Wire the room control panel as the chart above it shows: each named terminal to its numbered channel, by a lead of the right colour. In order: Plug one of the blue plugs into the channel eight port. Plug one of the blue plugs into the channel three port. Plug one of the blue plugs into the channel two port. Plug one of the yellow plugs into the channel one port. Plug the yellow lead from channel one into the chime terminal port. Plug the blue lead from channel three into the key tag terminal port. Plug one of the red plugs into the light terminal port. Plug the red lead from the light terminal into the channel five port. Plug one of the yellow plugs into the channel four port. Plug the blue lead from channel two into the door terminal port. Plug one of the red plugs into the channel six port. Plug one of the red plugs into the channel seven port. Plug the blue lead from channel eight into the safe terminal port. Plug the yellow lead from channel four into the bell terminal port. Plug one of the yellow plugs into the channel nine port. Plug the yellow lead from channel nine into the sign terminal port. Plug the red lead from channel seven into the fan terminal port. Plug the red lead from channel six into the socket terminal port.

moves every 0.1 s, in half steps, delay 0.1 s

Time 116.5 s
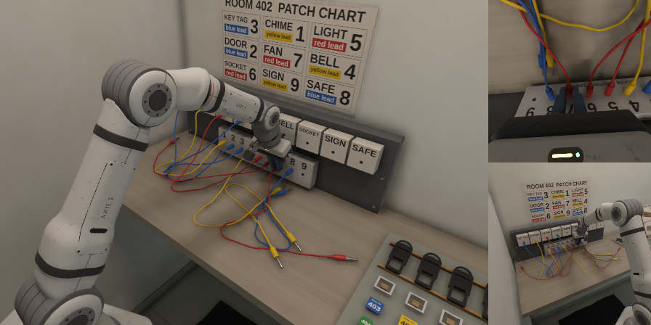C532 R530638462525591532422500562013e459548380

hold
R505500506
R501500502
R499500498
R497500497
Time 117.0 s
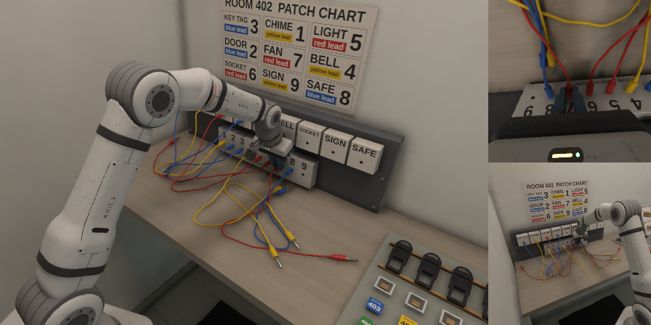C532 R530638463525591532422500562013e459549381

hold
hold
R500498500500500500500
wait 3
R500500500500500500513
hold
hold
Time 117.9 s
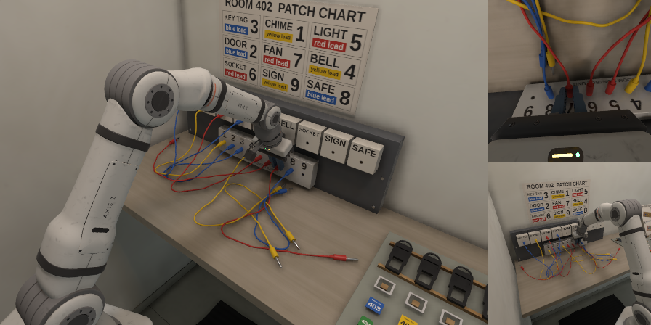C532 R530638463526591532422500562013e459548380

hold
R496494495
R491476489
R490460478501500502500
R494460464507500502500
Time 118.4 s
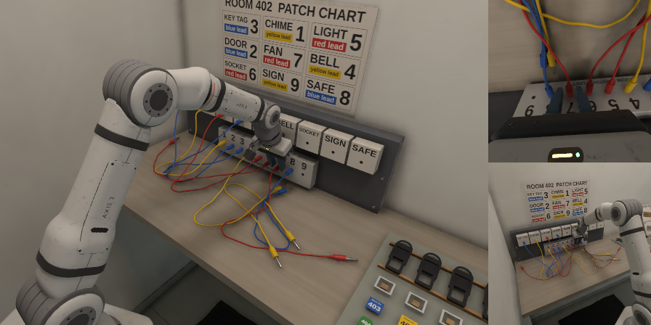C532 R530636463526591532422500562026e458547379

R506472447513500503500
R521496427521502504500
R532514418527502504500
R533522427527502504500
R527522450522502502500
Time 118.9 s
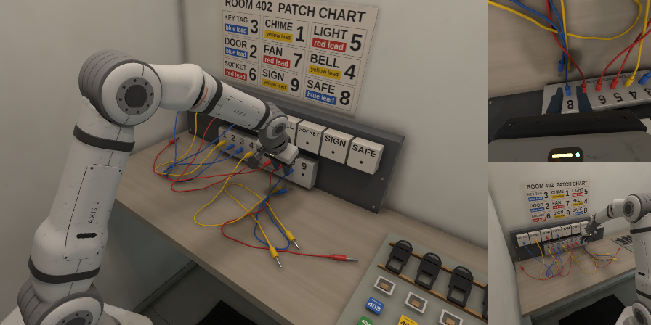C532 R532632448524586545422489562026e455541367

R519526479517502502500
R513528500514500502500
R508518507
hold
hold
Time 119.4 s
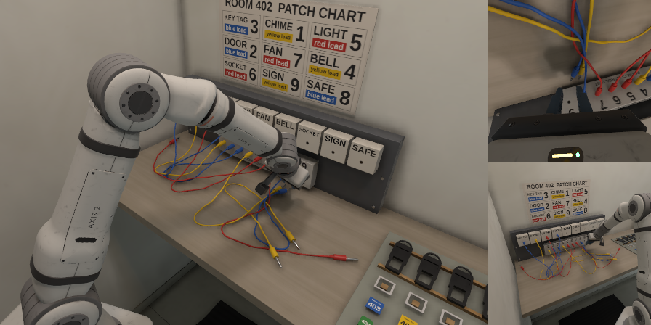C532 R537638443523579557423478560026e459542364

hold
hold
R500500500500500500487
hold
R500500500
hold
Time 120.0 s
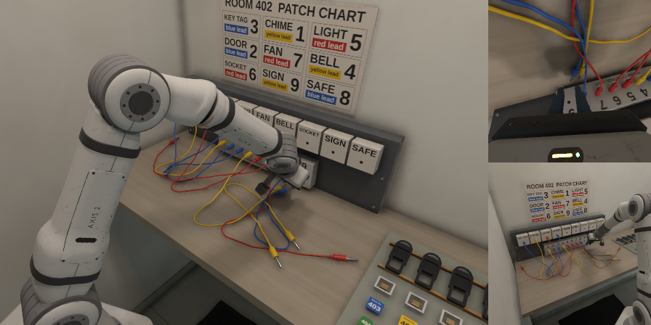C532 R537638443523579557423479560016e460542364

R498504504
R501520517497500497500
R505534529495502494500
R509542534495502494500
R509540531496500495500
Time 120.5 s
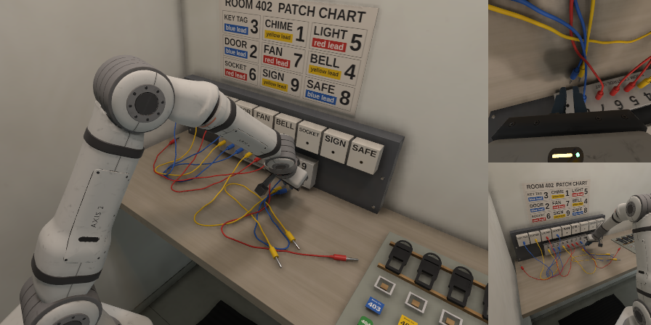C532 R537641446524580556423481561013e461544367

R510536525
R509530521
hold
R504506505
hold
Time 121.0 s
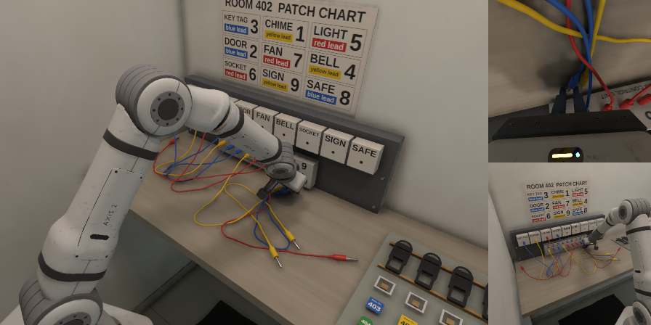C532 R540649452526580554423484561013e466548373

hold
hold
R500500500502500499488
hold
hold
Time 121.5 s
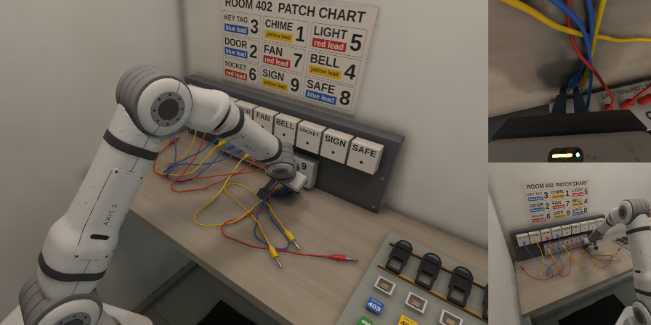C532 R540649452526580554423484561013e466548373

R500502500
hold
hold
R503500497
R512500486
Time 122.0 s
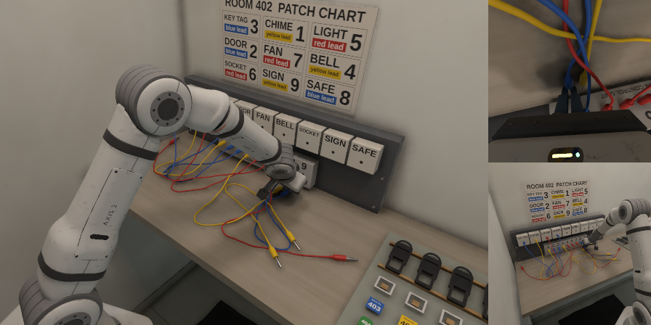C532 R540649452526579555423484561005e466548373

R521498475
R525498470
R521498475
R513498484
R506498495500500500517
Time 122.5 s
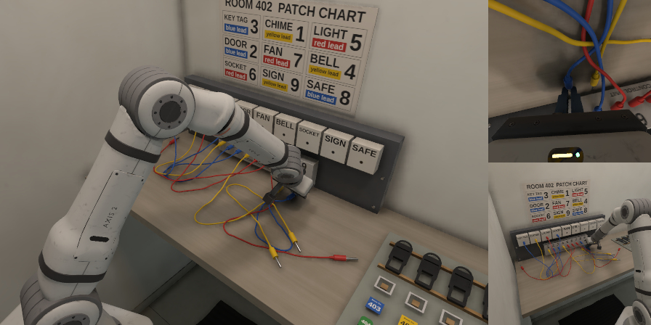C532 R544649447526579555423484561005e467548371

R500500500
hold
hold
hold
hold
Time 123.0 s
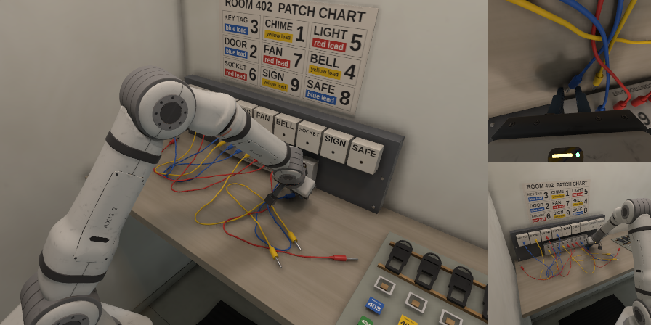C532 R545649446526579555423484561022e468548370

hold
hold
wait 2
R498490494494510502503
R494482489491522505500
R487478487488530504500
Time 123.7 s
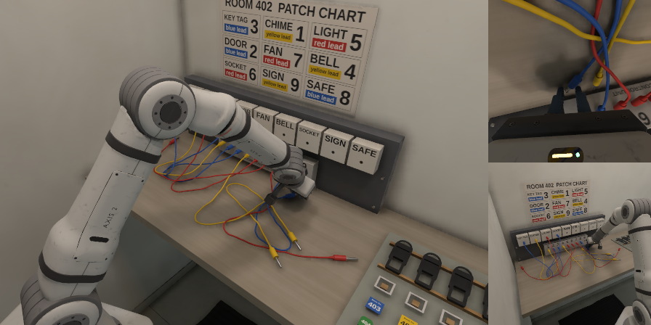C532 R544648445527580553424484563022e467548370

R480484485487532506500
R474488487487534506500
R471494490485534504500
R477500493487530503500
R485508497491524502500
